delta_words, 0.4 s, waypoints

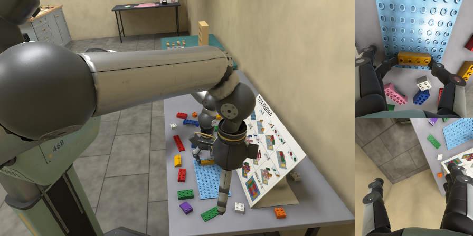R 97 463 380, 0 100 0, 32 0 95, 126, tips 0 -75 145, 23 74 147, 0 74 147, -23 74 147. L 95 780 775, 1 100 0, -100 1 -8, 57, tips 0 38 144, 23 -79 145, 0 -37 146, -23 -87 142. Base. Camera 1558, -3 57 82, 100 6 0

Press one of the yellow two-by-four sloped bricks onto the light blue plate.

R right 2 down 1 away 1 L left 5 down 18 away 2 tipaway 0 close 15t500471492m500544484r500497499
